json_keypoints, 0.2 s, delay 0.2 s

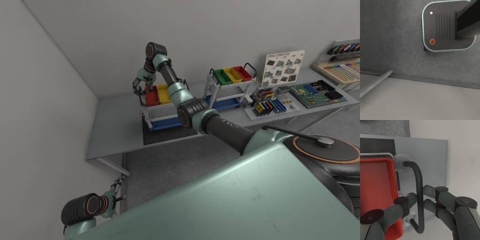R 672 -23 368, 8 52 -85, 15 84 52, 7, tips 0 -12 145, 12 12 147, -12 11 147. L 233 217 136, 3 -16 -99, -99 11 -5, 126, tips 0 102 126, 12 -102 129, -12 -101 130. Base. Head -23 55. Camera 119 -27 828, 53 -22 -82, -39 -92 0
{"right": {"points": [662.3, -85.0, 470.2, 670.0, -34.3, 360.9, 673.9, -12.0, 374.7], "thumb": [0.0, -12.2, 145.0], "index": [11.5, 11.6, 146.8], "middle": [-11.5, 11.4, 146.6]}, "left": {"points": [229.6, 236.3, 254.7, 160.9, 224.6, 132.7, 305.9, 209.0, 140.0], "thumb": [0.0, 101.6, 125.6], "index": [11.5, -101.9, 128.8], "middle": [-11.5, -100.7, 129.6]}, "base": [0.0, 0.0, 0.000], "head": [-0.402, 0.960]}

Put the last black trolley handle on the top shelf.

{"right": {"points": [662.5, -84.9, 469.1, 668.8, -42.1, 355.0, 675.4, -4.2, 378.5], "thumb": [0.0, -22.2, 145.0], "index": [11.5, 21.5, 146.6], "middle": [-11.5, 21.4, 146.5]}, "left": {"points": [230.2, 236.4, 254.6, 161.3, 224.6, 132.8, 306.3, 209.0, 139.8], "thumb": [0.0, 101.5, 125.8], "index": [11.5, -102.1, 128.6], "middle": [-11.5, -101.5, 129.2]}, "base": [0.1, 0.0, 0.000]}
